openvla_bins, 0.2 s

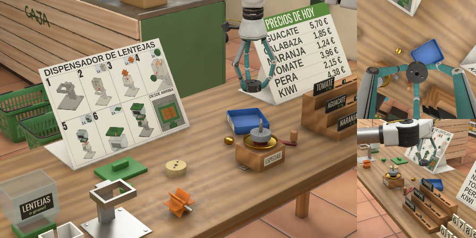R 220 -106 1743, 3 91 42, 78 -29 56, 52, tips 0 -31 198, 28 17 199, -29 17 199. Camera 818, -3 -90 -43

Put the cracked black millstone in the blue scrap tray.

128 146 161 128 128 128 54 128 128 128 128 128 128 128 128 128
